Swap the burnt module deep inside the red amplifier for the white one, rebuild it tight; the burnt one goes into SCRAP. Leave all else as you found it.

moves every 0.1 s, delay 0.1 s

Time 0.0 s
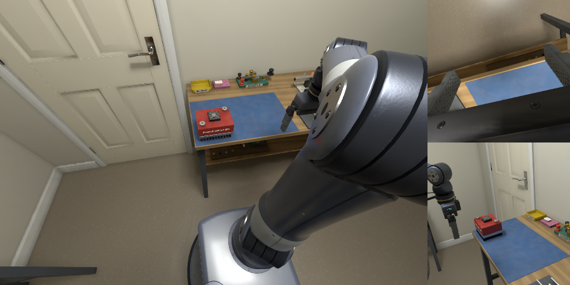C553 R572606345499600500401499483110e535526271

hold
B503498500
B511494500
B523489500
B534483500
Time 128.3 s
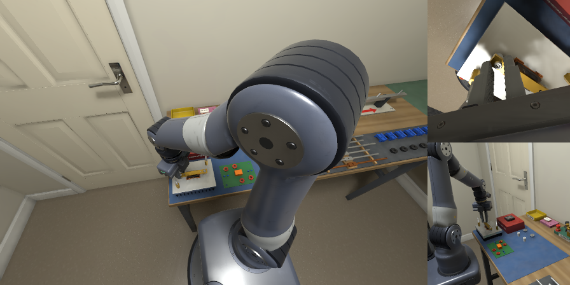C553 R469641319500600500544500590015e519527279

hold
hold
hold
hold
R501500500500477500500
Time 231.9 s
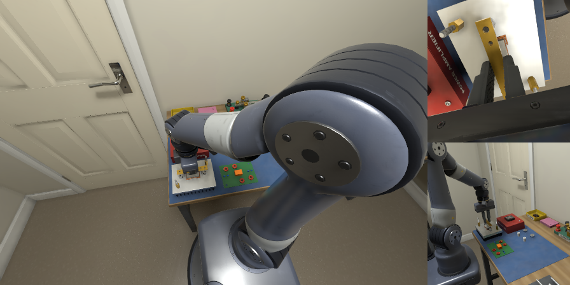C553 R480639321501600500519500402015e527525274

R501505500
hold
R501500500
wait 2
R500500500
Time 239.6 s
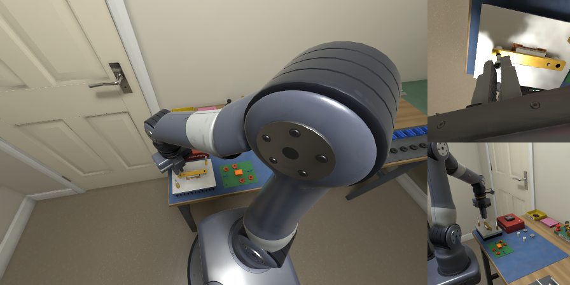C553 R468635319500600500578500563009e523526276

R501504500
R501505500
R501506500
R501506500
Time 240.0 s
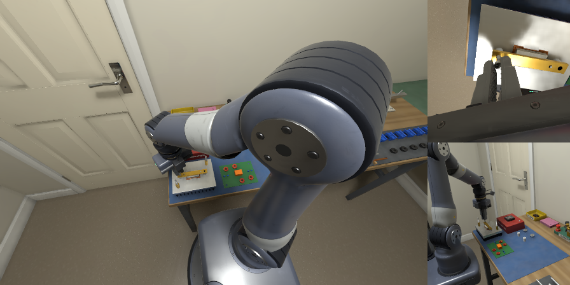C553 R468637319500600500578500563009e522526277

R501505500
R501505500
R501505500
R501505500
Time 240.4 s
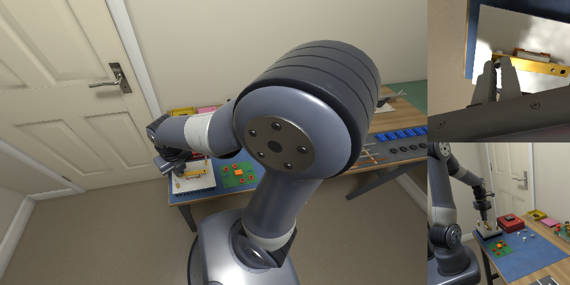C553 R469640319500600500578500563009e520527278

R500505500
R500505500
R501499500
hold
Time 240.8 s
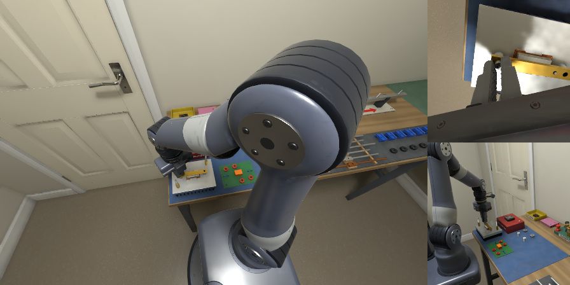C553 R469641319500600500578500563009e519527279

hold
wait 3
R500500500500523500500
R500500500500546500500
R500500500501555500500
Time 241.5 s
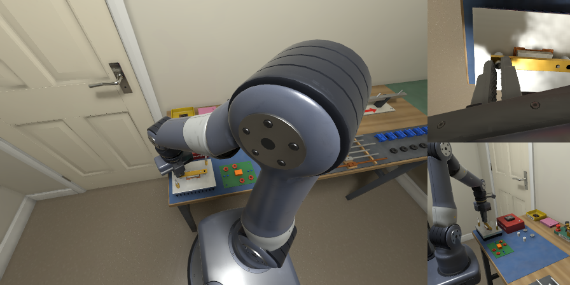C553 R469641319500600500585500552009e519527279

R500500500501555500500
R500500500500556501500
R500500500500556501500
R500500500500556500500
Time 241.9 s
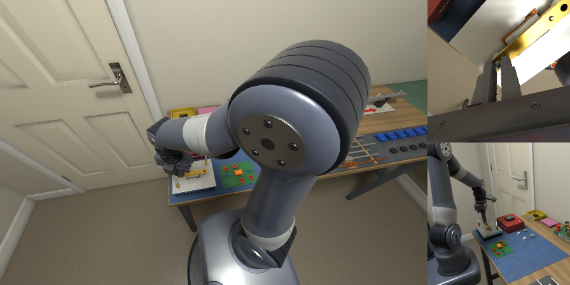C553 R468641318500600500593500462009e519527278

R500500500500556500500
R500500500500556501500
R500500500500556501500
R500500500500555501500
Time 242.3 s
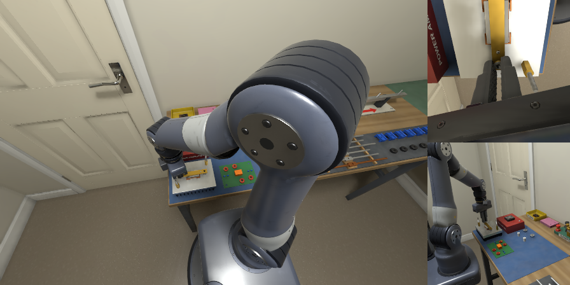C553 R468641319500600500534500406009e519527279

R500500500500556500500
R500500500500556500500
R500500500501556501500
R500500500501555501500
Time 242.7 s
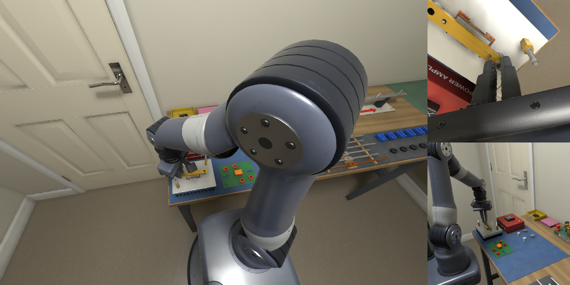C553 R468641319500600500454500411009e519527279

R500500500500556501500
R500500500500556501500
R500500500500556501500
R500500500500556501500
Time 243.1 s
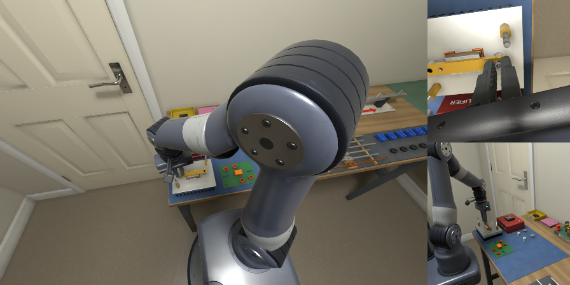C553 R468641319500600500406500465009e519527279

R501500500500555501500
R501500500500555501500
R501500500500556501500
R501500500500555500500
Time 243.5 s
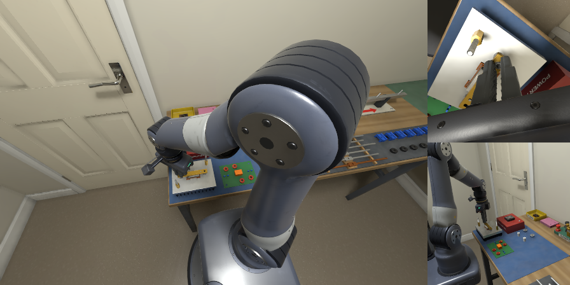C553 R469641319500600500416500555009e519527279

R501500500501556500500
R501500500501556500500
R501500500500556501500
R500500500500556501500
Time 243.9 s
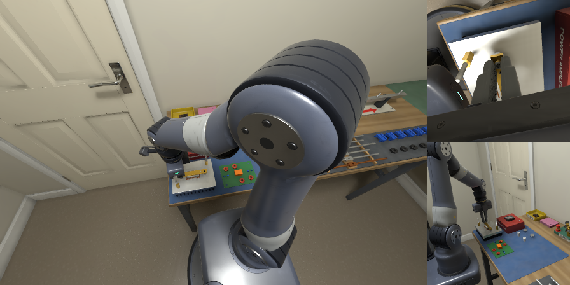C553 R469641319500600500484500599009e519527279

R500500500500552500510
R500500500500532500506
hold
hold
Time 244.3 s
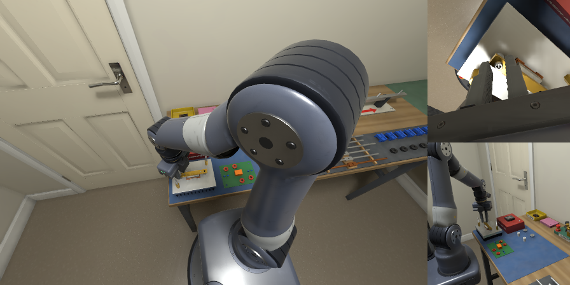C553 R469642319500600500543500590015e519527279

R501499500501500500500
hold
R501500500500500500500
R501500500
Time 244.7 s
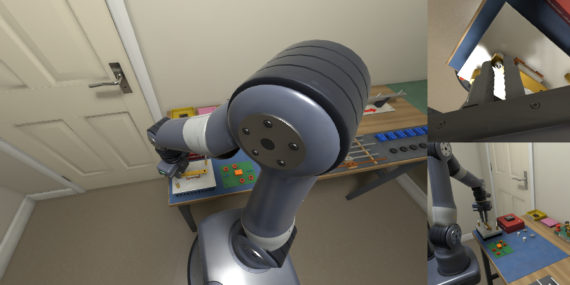C553 R469641319500600500544500590015e519527279

hold
R501499500500496500500
R501499500500477500500
R501500500500456500500
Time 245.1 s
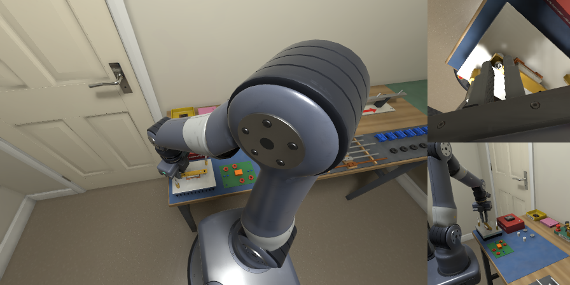C553 R469641319500600500538500593015e519527279

R501500500500446500500
R500499500500444500500
R500499500500445500500
R501500500500445499500
